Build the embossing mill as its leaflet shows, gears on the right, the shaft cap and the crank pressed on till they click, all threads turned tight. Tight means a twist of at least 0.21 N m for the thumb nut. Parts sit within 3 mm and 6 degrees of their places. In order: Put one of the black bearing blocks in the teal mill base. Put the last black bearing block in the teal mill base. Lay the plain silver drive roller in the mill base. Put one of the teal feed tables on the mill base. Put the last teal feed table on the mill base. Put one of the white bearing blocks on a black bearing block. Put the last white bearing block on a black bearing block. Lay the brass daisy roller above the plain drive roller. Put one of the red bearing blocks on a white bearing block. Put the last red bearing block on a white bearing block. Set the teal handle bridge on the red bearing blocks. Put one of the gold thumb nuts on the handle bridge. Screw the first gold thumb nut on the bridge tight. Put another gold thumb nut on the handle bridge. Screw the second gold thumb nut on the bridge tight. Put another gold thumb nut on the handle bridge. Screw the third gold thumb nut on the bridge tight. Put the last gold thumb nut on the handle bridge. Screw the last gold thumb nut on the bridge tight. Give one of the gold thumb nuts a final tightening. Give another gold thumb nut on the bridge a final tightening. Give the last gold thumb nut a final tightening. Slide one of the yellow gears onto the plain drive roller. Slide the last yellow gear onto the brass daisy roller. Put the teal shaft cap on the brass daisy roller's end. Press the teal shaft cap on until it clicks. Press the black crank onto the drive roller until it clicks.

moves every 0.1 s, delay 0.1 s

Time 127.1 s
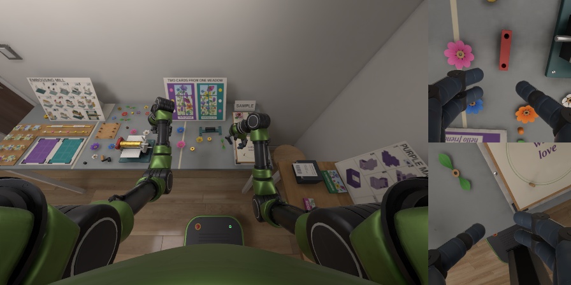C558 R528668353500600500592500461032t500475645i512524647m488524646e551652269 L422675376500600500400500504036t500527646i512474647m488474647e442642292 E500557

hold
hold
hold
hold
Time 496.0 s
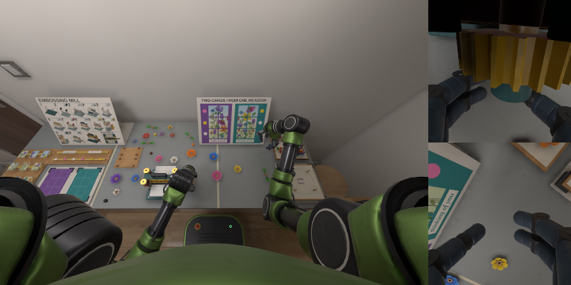C558 R569667354500600500565500424031t500475645i512524647m488523646e560653268 L468692306501600496502504600027t500522645i512479647m488479647e429651216 E500557

L499471500
L499468499
L499467499500500502500
L497466499500500509500
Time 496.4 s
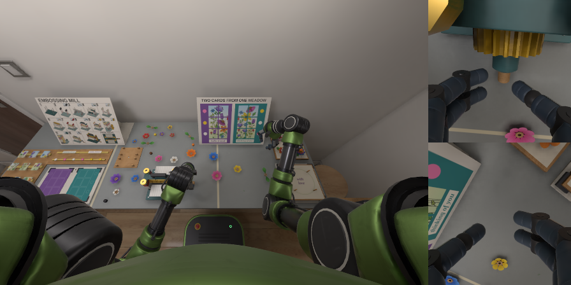C558 R569667354500600500565500424031t500475645i512524647m488523646e560653268 L468681307501600497502503600027t500522645i512479647m488479647e430652218 E500557

L494464500500500516500
L490461501500500524500
L489460501499500527500
L490466501499500525500
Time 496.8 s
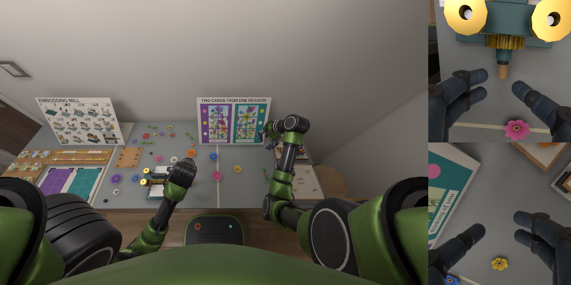C558 R569667354500600500565500424031t500475645i512524647m488523646e560653268 L465671307483598497501503600027t500522645i512479647m488479647e433655229 E500557

L493474500499500519500
L496485499
L498492499500500505500
L499498499500500502500
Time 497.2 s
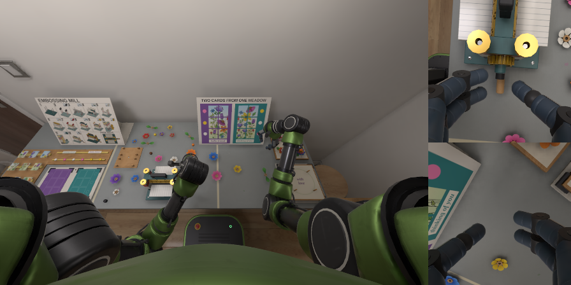C558 R569667354500600500565500424031t500475645i512524647m488523646e560653267 L462662307463593496501504600027t500522645i512479647m488479647e436656235 E500557

L499499499
hold
hold
L497498499498496499500
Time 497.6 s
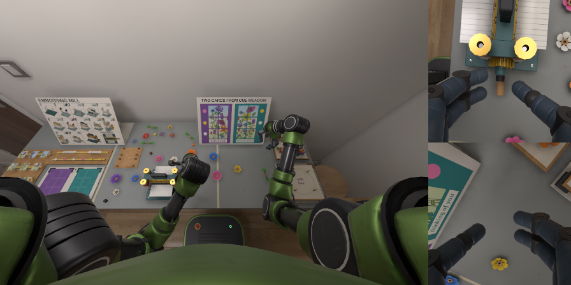C558 R569667354500600500565500424031t500475645i512524647m488523646e560653267 L462662307462592496501504600027t500522645i512479647m488479647e436656236 E500557

L493496500497491498500
L484490511498482494500
L473485525500474491500
L457480539504468489500
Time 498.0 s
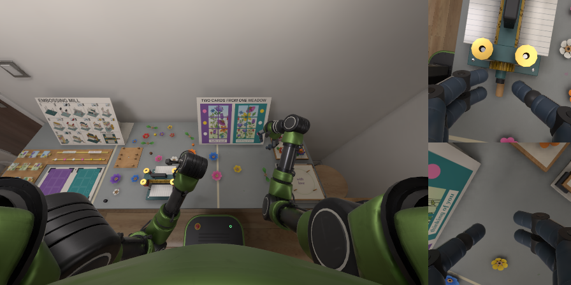C558 R569667354500600500565500424031t500475645i512524647m488523646e560653268 L458660310469594488485507599027t500522645i512479647m488479647e441656240 E500557

L442479545507465489500
L429481540508464490500
L420484531508464492500
L414490516507464493500
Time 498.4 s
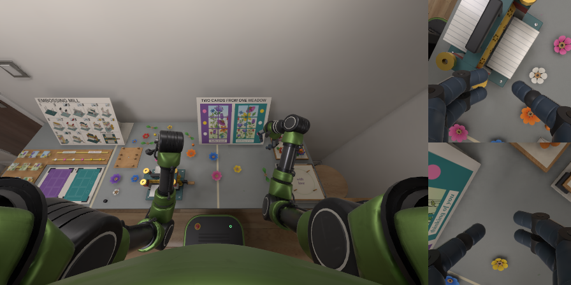C558 R569667354500600500565500424031t500475645i512524647m488523646e560653267 L435653324488598486444505582027t500522645i512479647m488479647e444656253 E500557

L411495503506465494500
L412502487504465495500
L415507474502466495500
L421513461500467495500
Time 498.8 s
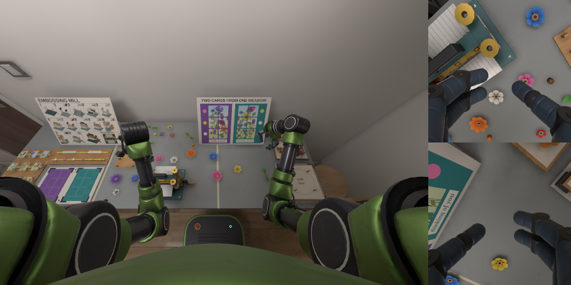C558 R569667354500600500565500424031t500475645i512524647m488523646e560653267 L407654321501599488417508555027t500522645i512479647m488479647e439655257 E500557

L428518452499468495500
L434522445500469496500
L437525443501471498500
L439525447505476503500
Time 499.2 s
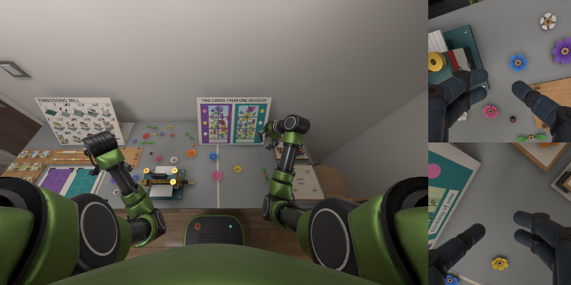C558 R569667354500600500565500424031t500475645i512524647m488523646e560653267 L385661304511599491404513523027t500522645i512479647m488479647e437656252 E500557

L442523455507481508500
L453518467507488510500
L466513477505492509500
L481507487503496507500
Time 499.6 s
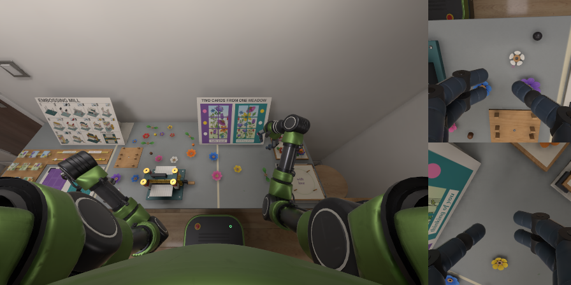C558 R569667354500600500565500424031t500475645i512524647m488523646e560653268 L370666295504600499401504510027t500522645i512479647m488479647e440656246 E500557

hold
hold
hold
hold
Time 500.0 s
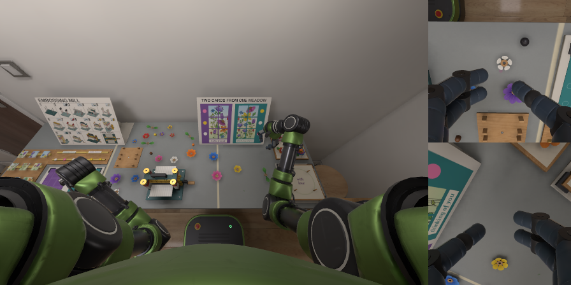C558 R569667354500600500565500424031t500475645i512524647m488523646e560653268 L368667293500600500400500508027t500522645i512479647m488479647e441657244 E500557

hold
hold
hold
hold
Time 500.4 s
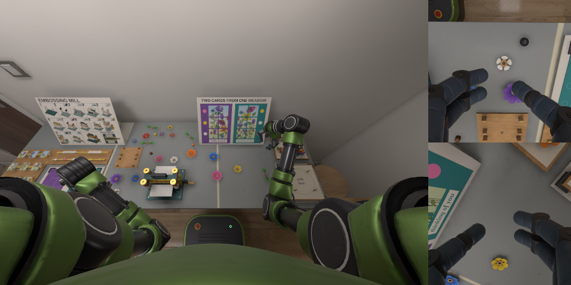C558 R569667354500600500565500424031t500475645i512524647m488523646e560653268 L368667293500600500400500508027t500522645i512479647m488479647e441657244 E500557

hold
hold
hold
hold
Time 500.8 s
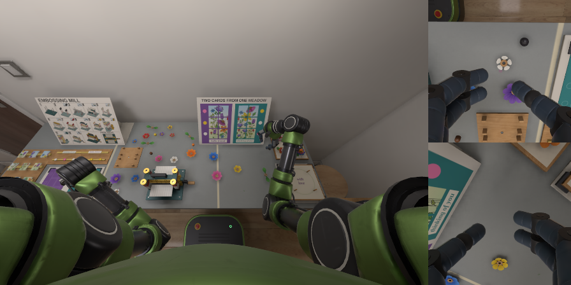C558 R569667354500600500565500424031t500475645i512524647m488523646e560653267 L368667293500600500400500508027t500522645i512479647m488479647e441657244 E500557

done
